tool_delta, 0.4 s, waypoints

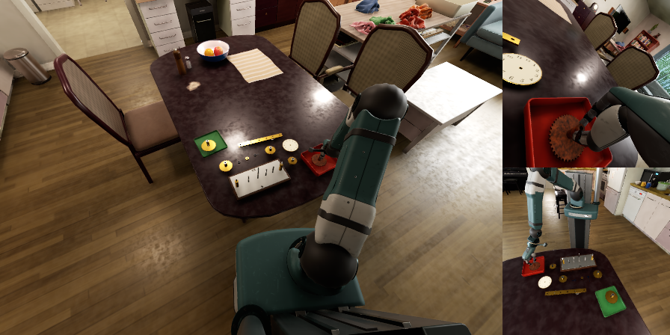R 366 808 594, 1 100 3, 38 -3 92, 4, tips 17 33 124, 16 60 126, 6 45 63. Base. Camera 863, 0 84 54, 100 0 0

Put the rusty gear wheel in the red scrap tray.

R500500500501500499512t499492500i499510500m500497505 B500500500
